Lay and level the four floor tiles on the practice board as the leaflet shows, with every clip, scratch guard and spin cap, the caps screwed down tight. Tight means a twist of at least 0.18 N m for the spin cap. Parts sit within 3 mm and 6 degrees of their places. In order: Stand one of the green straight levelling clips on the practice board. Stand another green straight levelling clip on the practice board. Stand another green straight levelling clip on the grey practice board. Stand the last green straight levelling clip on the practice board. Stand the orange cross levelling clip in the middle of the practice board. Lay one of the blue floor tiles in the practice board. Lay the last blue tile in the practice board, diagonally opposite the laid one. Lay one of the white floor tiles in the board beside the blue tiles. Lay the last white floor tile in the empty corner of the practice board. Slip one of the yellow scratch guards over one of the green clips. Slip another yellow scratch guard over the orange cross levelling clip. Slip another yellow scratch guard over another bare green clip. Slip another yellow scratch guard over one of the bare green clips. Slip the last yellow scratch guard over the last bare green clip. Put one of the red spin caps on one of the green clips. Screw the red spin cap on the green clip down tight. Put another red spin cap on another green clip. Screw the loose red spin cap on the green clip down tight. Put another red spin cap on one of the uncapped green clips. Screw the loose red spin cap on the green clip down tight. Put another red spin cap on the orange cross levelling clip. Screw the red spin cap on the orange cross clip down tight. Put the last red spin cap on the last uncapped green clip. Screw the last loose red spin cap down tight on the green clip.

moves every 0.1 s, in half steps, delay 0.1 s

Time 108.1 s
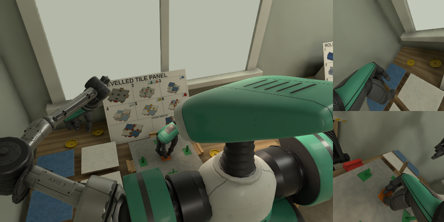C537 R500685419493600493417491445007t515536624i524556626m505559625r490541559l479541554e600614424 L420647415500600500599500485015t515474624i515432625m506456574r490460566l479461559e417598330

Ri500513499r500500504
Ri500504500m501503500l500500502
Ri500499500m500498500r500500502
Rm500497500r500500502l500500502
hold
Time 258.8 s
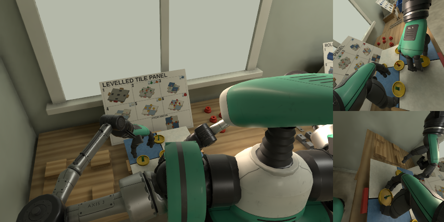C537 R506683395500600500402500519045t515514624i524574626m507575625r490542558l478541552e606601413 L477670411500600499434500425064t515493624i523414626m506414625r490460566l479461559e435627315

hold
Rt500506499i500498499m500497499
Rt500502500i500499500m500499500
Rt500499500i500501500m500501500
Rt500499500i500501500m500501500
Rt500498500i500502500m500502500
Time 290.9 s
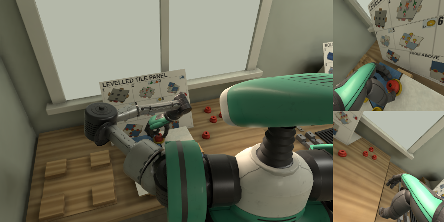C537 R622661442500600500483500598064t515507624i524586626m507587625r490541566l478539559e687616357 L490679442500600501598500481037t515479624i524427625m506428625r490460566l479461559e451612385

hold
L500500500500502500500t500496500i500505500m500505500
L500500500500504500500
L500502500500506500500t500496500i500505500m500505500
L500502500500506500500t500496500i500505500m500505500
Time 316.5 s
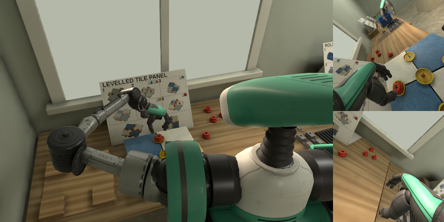C537 R622661442500600500483500598064t515507624i524586626m507587625r490541566l478539559e687615357 L491668442500600500409500458041t517481625i524425626m506425625r490459561l478460556e435614358

Lr500500502l500500502
Lr500500502
Lr500500502 B500500503
Lr500500502l501500501 B500500513
Ll501500501 B500500528
Lr500501501 B501500543
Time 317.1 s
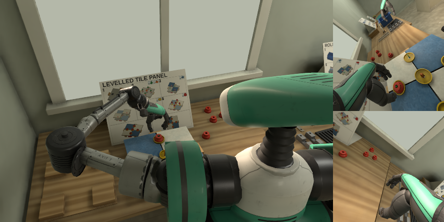C537 R619661443500600500480500598064t515507624i524586626m507587625r490541566l478539559e686615362 L488668440500600500410500456042t515482625i523425626m507425625r490459565l478460559e434614353

B501500554
B501500564
B501500571
B501500575
B501500575
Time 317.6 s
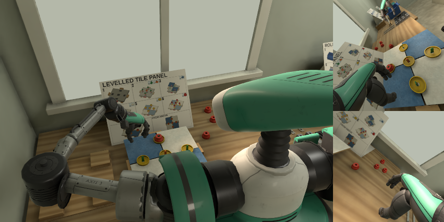C537 R592661454500600500459500591064t515507624i524586626m507587625r490541566l478539559e674615391 L465668422500600500422500437042t515482625i523425626m507425625r490460566l479460559e432614324

B501500572
B501500565
B501500556
B501500544
B500500530
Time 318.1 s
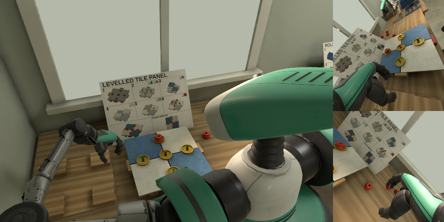C537 R562661458500600500439500579064t515507624i524586626m507587625r490541566l478539559e658615415 L445668398500600500439500421042t515482625i523425626m507425625r490460566l479460559e436614296

B500500514
hold
hold
hold
hold
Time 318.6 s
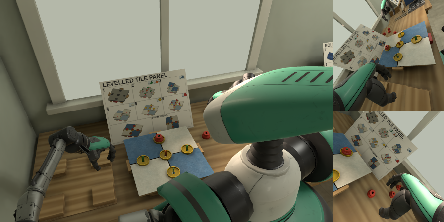C537 R557661458500600500436500577064t515507624i524586626m507587625r490541566l478539559e655615417 L443668393500600500442500419042t515482625i523425626m507425625r490460566l479460559e437614293

hold
R503510517500506500500t500505500i499496500m500495500
R507522538500512500500t500510500i499490500m500490500
R510534561500518500500t500503500i500499500m500498500
R511542576500522500500t500507499i500497499m500497499r500500498l501500498
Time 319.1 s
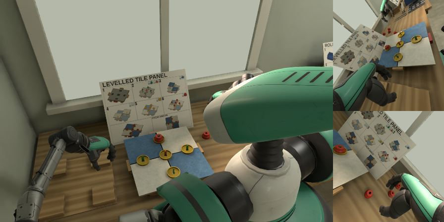C537 R558665465500600500442500581051t515514624i523580626m507580626r490541566l478539559e654614419 L443668393500600500442500419042t515482625i523425626m507425625r490460566l479460559e437614293

R512546582500524500500t500502500i500496500m500496500r500499500l501500500
R512546582502524500500t500504500i500495500
R512546582502524500500t500500501i500500501m499500500r500500501
R513544580502524500500t500506500i500498500m500499500r500500499l500500499
R511536567502522498500t500501500m500499500r500501500l500500501
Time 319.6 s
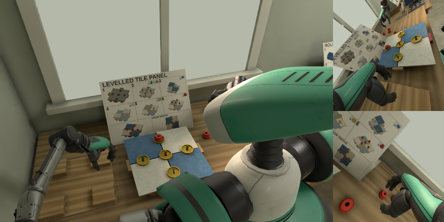C537 R561678487500600499461501592045t515518625i524578626m506578625r490540566l479539559e646611426 L443668393500600500442500419042t515482625i523425626m507425625r490460566l479460559e437614293

R508526551502516498500t500503499i500497499m500497499l500500501
R503514527502508500500t500498500i500499500m500499500r500500501
hold
hold
hold
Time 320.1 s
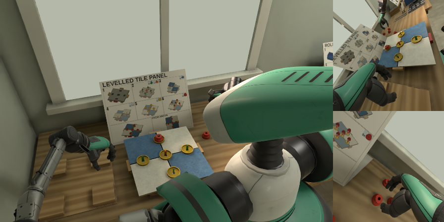C537 R562681494500600500468500595042t515518624i524575625m506576625r490540566l479539560e642611429 L443668393500600500442500419042t515482625i523425626m507425625r490460566l479460559e437614293

hold
hold
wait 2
R498516500
R494534499
R495544497
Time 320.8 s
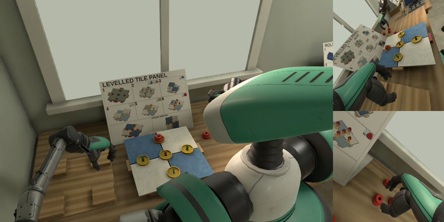C537 R561685494500600500468500595042t515518624i524575626m506576625r490540566l479539560e641612430 L443668393500600500442500419042t515482625i523425626m507425625r490460566l479460559e437614293

R498544498e495522505
R500540500
R500534500
R500516500
hold
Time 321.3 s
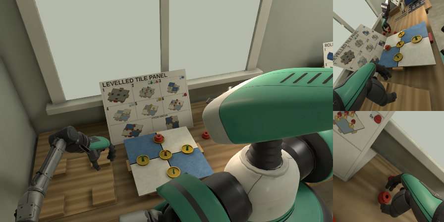C537 R561694493500600500468500595042t515518624i524575626m506576625r490540566l479539560e639615431 L443668393500600500442500419042t515482625i523425626m507425625r490460566l479460559e437614293

R500500500
hold
Rt500503500i500497500m500497500
Rt500505500i500495500m500495500
Ri500495500m500495500
Rt500505500i500495500m500495500
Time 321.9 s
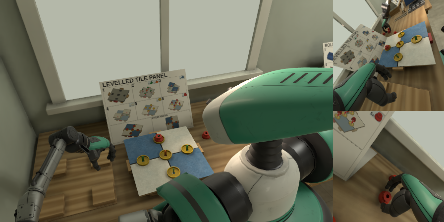C537 R561694493500600500468500595036t515521624i524571626m506572625r490540566l479539560e639615431 L443668393500600500442500419042t515482625i523425626m507425625r490460566l479460559e436614293

Rt500504500i500494500m500495500
Rt500504500i500495500m500495500
Rt500504500i500494500m500495500
Rt499502500i500494500m500498500
Rt499500500i500494500m500500499
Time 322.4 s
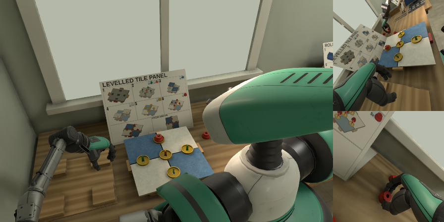C537 R561694493500600500468500595024t516525625i524564626m506566626r490540566l479539560e639615431 L443668393500600500442500419042t515482625i523425626m507425625r490460566l479460559e436614293

Rt500505499i500499499m500498499l500500499
Rt501511497i499498498m500496498r500500497l500500498
Rt501509498i499499499m500497499l501500497
Rt501509498i499497499m500496499r500500497
Ri500496499m500495499r500500497l501501497
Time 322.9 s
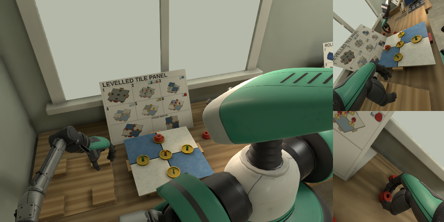C537 R561694493500600500468500595023t515527624i524564626m506566625r490540564l479539557e639615431 L443668393500600500442500419042t515482625i523425626m507425625r490460566l479460559e436614293

Rr500500497
Rr500500497l500500498
R500496498i499496499r500500497l500500498
R500474498
R498448498r500501498l500501498
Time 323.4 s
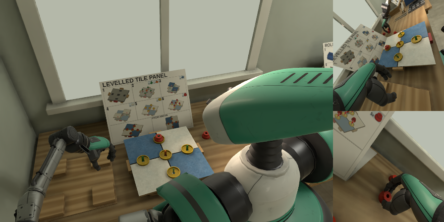C537 R561694493500600500468500595023t515527624i524563625m507566625r490540559l479540554e640615431 L443668393500600500442500419042t515482625i523425626m507425625r490460566l479460559e436614293

R491422486
R480412467500496500500
R468414447500494500500t501509498r500501499l500501499
R461426431498492500500t501510498i499495499m499494498r500501498
R453444419498490500500t501511498l500501499
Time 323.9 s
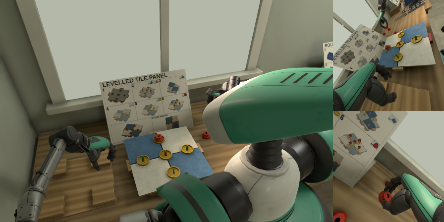C537 R556673485500600501465499594023t516527624i524563625m507566625r490541558l478541552e643612428 L443668393500600500442500419042t515482625i523425626m507425625r490460566l479460559e436614293

R446462412498490500500t501512497i499494498r499501499e487480505
R443478407500490500500e479480512
R443486407500490500500r500501499e473480515
R443496405498488500500e462480519
R443498405498488500500e457484522
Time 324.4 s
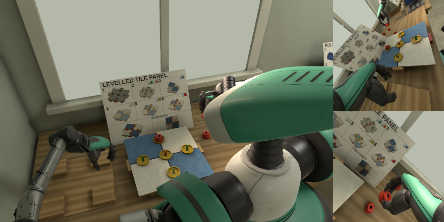C537 R542666462500600501457499590022t516527624i524563625m506565625r490542556l478542551e638607431 L443668393500600500442500419042t515482625i523425626m507425625r490460566l479460559e437614293

R443504405498490500500e448484524
R443510405498490500500e438482526
R443516407500488500500e427484526
R447522410500488500500e424488524
R456524424500492500500
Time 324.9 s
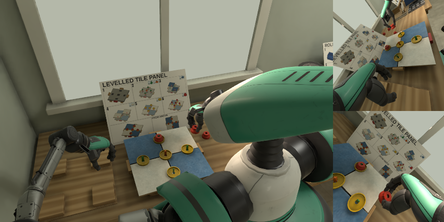C537 R528668437500600500448500585022t516527624i524563625m506565625r490543556l478542551e621603438 L443668393500600500442500419042t515482625i523425626m507425625r490460566l479460559e437613293

R468522445498494500500m500493497
R482512470
Rt500509498i499496499m500494498
hold
Rt500510498
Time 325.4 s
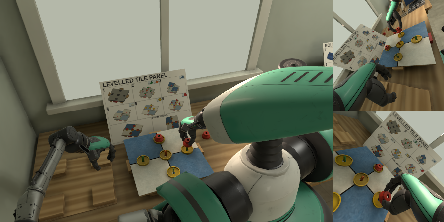C537 R522672427500600500445500583022t516527624i523563625m506565625r490543556l478542551e613603439 L443668393500600500442500419042t515482625i523425626m507425625r490460566l479460559e437614293

hold
hold
R498502500
R498506498502500500500
R498512498
R500516498
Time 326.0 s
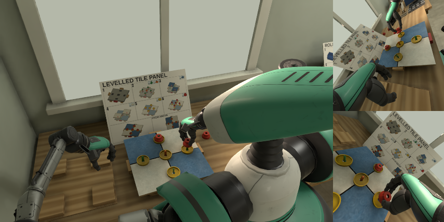C537 R522673427500600500445500583022t516527625i523563625m506565625r490543556l478542551e612603440 L443668393500600500442500419042t515482625i523425626m507425625r490460566l479460559e437614293

R500516500
R500516500
R500514500
R500510500
R500506500
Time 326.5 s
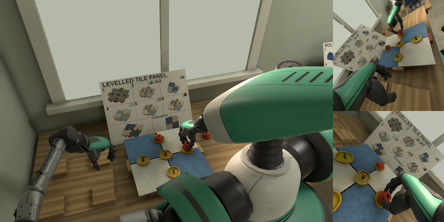C537 R522677427500600500445500583022t516526625i523563625m506565625r490543556l478542551e611605440 L443668393500600500442500419042t515482625i523425626m507425625r490460566l479460559e437614293

R502504502t499511497i500496499
Rt499512497i500495499m500494498
hold
hold
R502504500498546500500t499517496i499494498m500492497
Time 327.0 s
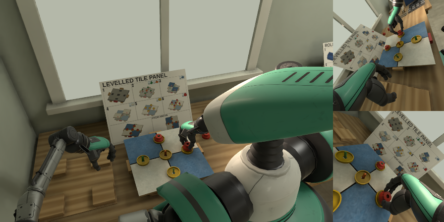C537 R522677427500600501445499583022t516526624i524562625m506565625r490543556l478542551e611605440 L443668393500600500442500419042t515482625i523425626m507425625r490460566l479460559e437614293

R502504500498592500500t500518495i499493498e401500505
R500504500500614500500m500491496
R500504498500616498500i499494498e387500492
R501504496498614498500e392474478
R503502496500614500500e404452469
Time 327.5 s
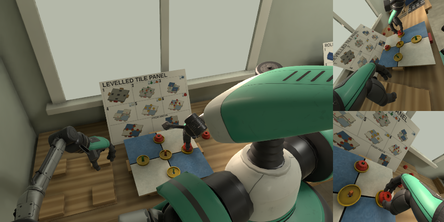C537 R522678427500600500524500597022t514527624i524562625m506566625r490543556l478542551e586603439 L443668393500600500442500419042t515482625i523425626m507425625r490460566l479460559e437613293

R502502498500616500500e429478476
R501502496498616500500
R501502496498616500500t503517495
R501504496498616500500e480528498
R499504496498616500500
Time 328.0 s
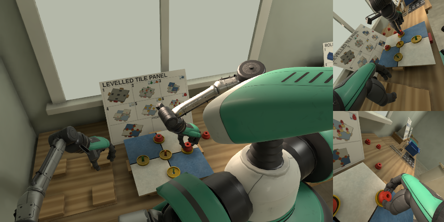C537 R522678427500600501596500529022t514527624i524562625m506566625r490543556l478542551e574605436 L443668393500600500442500419042t515482625i523425626m507425625r490460566l479460559e437613293

R499504496498616502500
R499504496498616502500
R498504498498616502500
R498504498500616502500
R498504498500616502500e572506518
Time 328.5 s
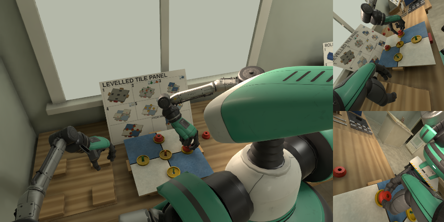C537 R522678426501600500574500432022t516528624i524563625m506566625r490543556l478542551e582610439 L443668393500600500442500419042t515482625i523425626m507425625r490460566l479460559e437613293

R496504499500616502500
R496504501500616502500
R498504502499616504500
R498504502499616504500
R497504504500616502500e602484490
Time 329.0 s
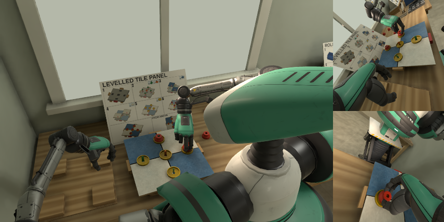C537 R522678426500600500479500402022t516527624i524563625m506566624r490543556l478542551e605610441 L443668393500600500442500419042t515482625i523425626m507425625r490460566l479460559e437614293

R497502504500614502500
R497502504500606502500
R499504506500596502500
R499502506499574504500
R499502504499538504500e510474490
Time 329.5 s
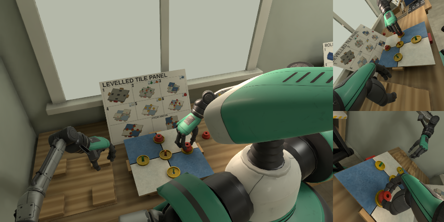C537 R522678426501600500409500458022t516527624i524563625m506566624r490543556l478542551e622602437 L443668393500600500442500419042t515482625i523425626m507425625r490460566l479460559e437614293

R497502504500512502500
hold
hold
R500500500500500500500
hold
hold
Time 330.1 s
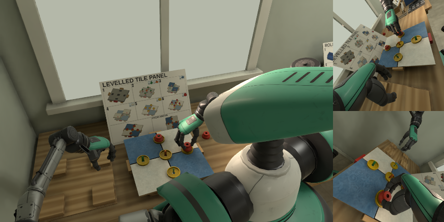C537 R522678426499600499405499468022t516527624i524563625m506565624r490543556l478542551e623600436 L443668393500600500442500419042t515482625i523425626m507425625r490460566l479460559e437614293

hold
R500500500
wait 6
Ri498492498
Rt500514496i498493498m500492497
R500500502500496500500t500506499i499497499m500497499
R497502504500492500500t500499500i501500500m500501500
R497502504502482498500t500499500i501501500
R498502502502468498500t500499500i500502500m500502500
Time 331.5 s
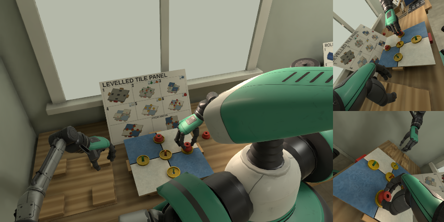C537 R522678426500600499407499464024t517525624i524563625m506566625r490543556l478542551e622602437 L443668393500600500442500419042t515482625i523425626m507425625r490460566l479460559e437614293

R500502500500440500500t499499500i500503500m500503500
R500502500500414500500t499496500i500505500m500505500r500500501
R500500500500398500500t499495500i500508500r500497503l500500503
R498500498498392498500t499497500i499506500m500503501r500498506l501498505
R499500496498390498500t499500500r500499504l500499503
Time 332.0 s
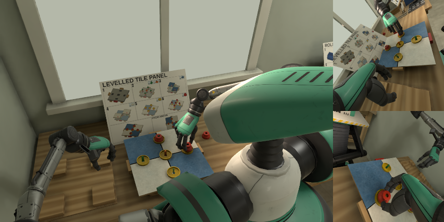C537 R522678427499600500450500413035t516521625i524571626m506571625r490541558l478542553e608609441 L443668393500600500442500419042t515482625i523425626m507425625r490460566l479460559e437614293

R501500496500390498500r500500503l500498504e402506503
R502500498500390500500r500500502l500499504
R500498498500388498500i500499500l501499503
R500500498502388498500r500500502
R502500500502390498500r500500502l501500501e428486482
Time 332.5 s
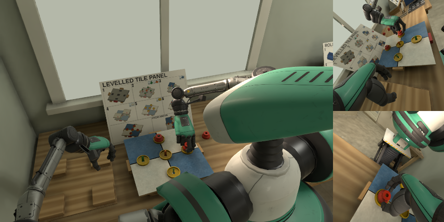C537 R522678426499600499546499411036t515521625i524572625m506572625r490540563l479539559e585611440 L443668393500600500442500419042t515482625i523425626m507425625r490460566l479460559e437613293

R502500500502390498500l500500501
R502498500504390499500r500500502e445460477
R500498500504390499500e453440472
R502498502504390499500
R502498502502390498500e487462485
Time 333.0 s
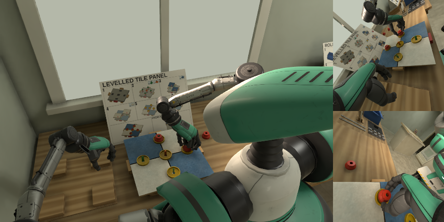C537 R522679426500600500600500491036t515521625i524572625m506572625r490540565l479539560e573601434 L443668393500600500442500419042t515482625i523425626m507425625r490460566l479460559e437613293

R502498502502390498500
R500498502502390498500
R500500500500390500500e529466500
R500500500500390500500
R500498500502390500500e559480512
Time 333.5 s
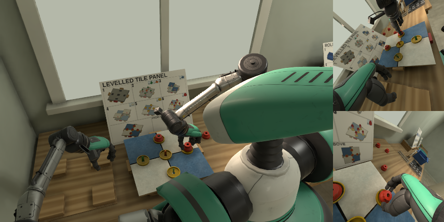C537 R522679427500600500561500579036t515521625i524572625m506572625r490540566l479539560e578592434 L443668393500600500442500419042t515482625i523425626m507425625r490460566l479460559e437614293

R500498500502390500500
R500498500500392500500
R502500502500392500500
R500500502500392500500e607494505
R500498500502422502500
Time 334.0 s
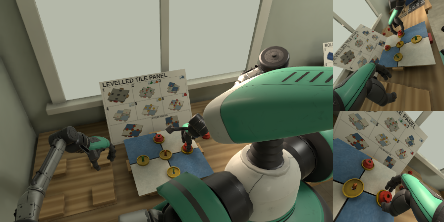C537 R522679427501600500467500594035t515521625i524572625m506572625r490540566l479539560e600590437 L443668393500600500442500419042t515482625i523425626m507425625r490460566l479460559e437614293

R502498500502466502500
R500500500
R498500500498500500500
hold
hold
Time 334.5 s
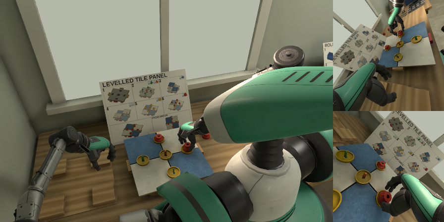C537 R522678427500600500444500583035t515521625i524572625m506572625r490540566l479539560e605590436 L443668393500600500442500419042t515482625i523425626m507425625r490460566l479460559e437613293

hold
hold
hold
R502500500
hold
R502500500
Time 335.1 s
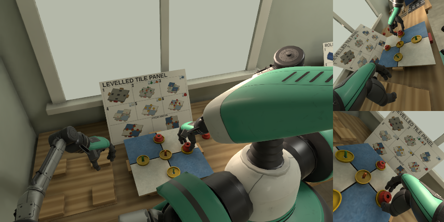C537 R522678427500600500444500583035t515521625i524572625m506572625r490540566l479539560e606590436 L443668393500600500442500419042t515482625i523425626m507425625r490460566l479460559e437613293

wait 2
R500500500500502500500t500504500i500496500m500496500
R502500502500504500500t500506500i500495500m500495500
R502500502500506500500i500495500m500495500
R500500500500506500500t500500499i500494500m500494500
R500500500500508500500t500499500i500495500m500495500
